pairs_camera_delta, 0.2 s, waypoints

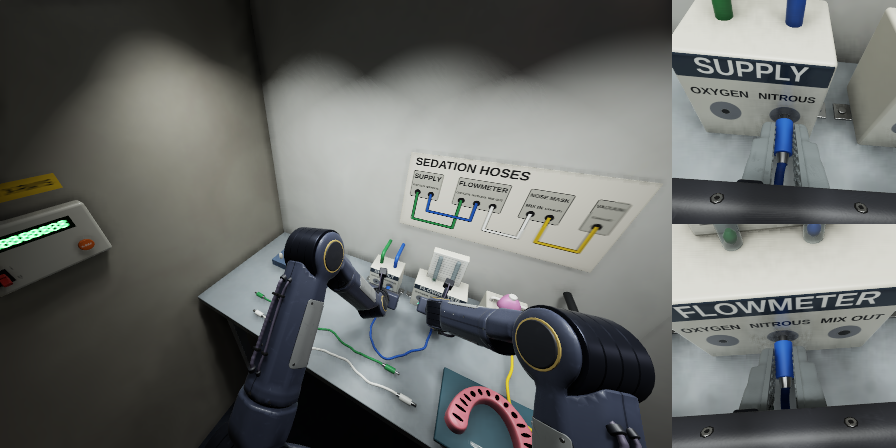R 342 293 776, 33 28 90, 88 26 -40, 14. L 193 249 845, 41 7 91, 87 26 -41, 14. Base. Camera 717, 0 -85 -53

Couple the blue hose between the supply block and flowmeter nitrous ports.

R: position x=+8 y=-7 z=+10 rotation rx=+0.3 ry=+0.0 rz=-0.1 grip=-14 | L: position x=+8 y=-8 z=+10 rotation rx=-0.2 ry=-0.1 rz=-0.8 grip=-14 | base forward=+0 left=+0 turn_left=+0.0
